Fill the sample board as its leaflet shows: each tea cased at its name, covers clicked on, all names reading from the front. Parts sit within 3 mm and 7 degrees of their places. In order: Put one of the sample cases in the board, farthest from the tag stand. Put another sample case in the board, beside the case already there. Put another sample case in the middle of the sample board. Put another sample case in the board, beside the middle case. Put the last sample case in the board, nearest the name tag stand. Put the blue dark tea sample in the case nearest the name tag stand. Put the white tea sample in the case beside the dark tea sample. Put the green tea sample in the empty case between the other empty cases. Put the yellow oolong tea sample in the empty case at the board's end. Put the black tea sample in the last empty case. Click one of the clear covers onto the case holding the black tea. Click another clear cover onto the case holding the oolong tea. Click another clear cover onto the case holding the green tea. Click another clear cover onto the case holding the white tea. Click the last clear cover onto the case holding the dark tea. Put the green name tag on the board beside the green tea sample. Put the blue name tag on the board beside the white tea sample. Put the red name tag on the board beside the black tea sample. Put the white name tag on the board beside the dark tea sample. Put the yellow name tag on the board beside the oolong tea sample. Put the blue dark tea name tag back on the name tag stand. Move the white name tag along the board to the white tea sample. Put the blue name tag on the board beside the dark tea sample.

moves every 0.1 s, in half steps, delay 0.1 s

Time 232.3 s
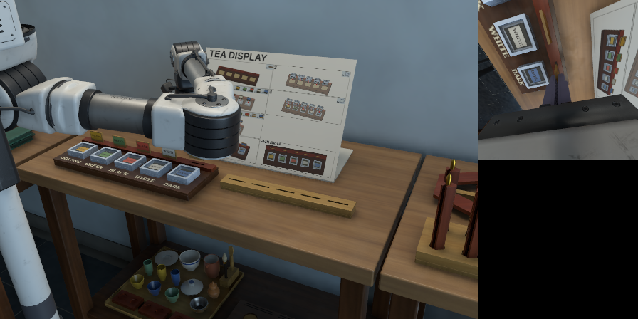C527 R466626511500600501547499588003e484573422

hold
R499508501
R497518500
R497520500
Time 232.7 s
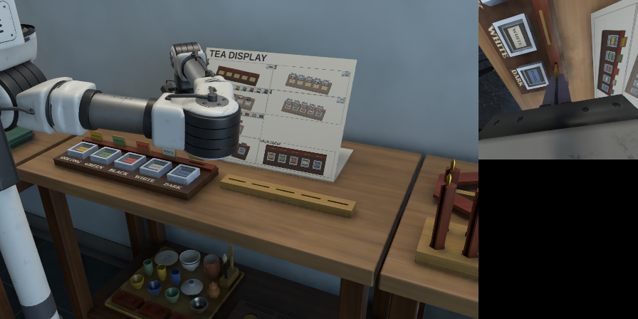C527 R466627511500600501547499588003e484573422

R500518500
R500516500
R500514500
R500508500
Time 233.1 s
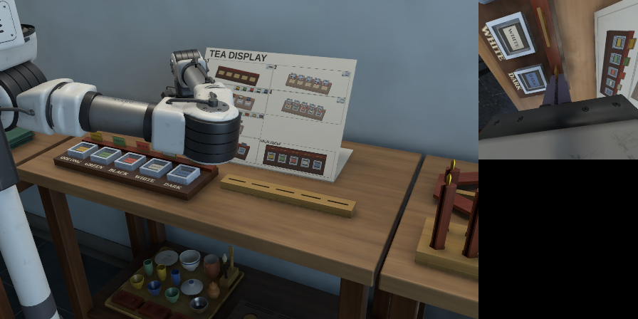C527 R465631511500600501547499588003e484575422

hold
hold
R500502500500500500540
R500502500500500500540
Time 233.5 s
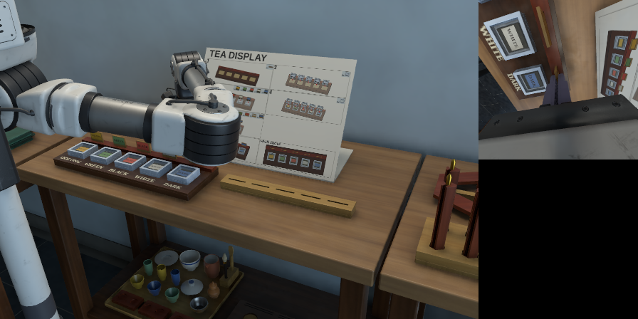C527 R465631511500600501547499588003e484576422

R500502500500500500540
R500502500500500500540
R500502500500500500540
R500500500500500500540
